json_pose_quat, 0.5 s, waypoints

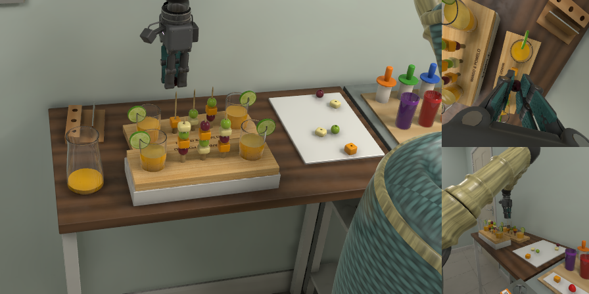R 786 25 174, 0 0 -100, 96 -29 0, 15. Base. Camera -300 770 955, 62 -51 -59, -60 -80 7
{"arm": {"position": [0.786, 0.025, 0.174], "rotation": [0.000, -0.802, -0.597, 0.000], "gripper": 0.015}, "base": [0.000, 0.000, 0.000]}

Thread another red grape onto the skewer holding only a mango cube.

{"arm": {"position": [0.782, 0.020, 0.164], "gripper": 0.009}}
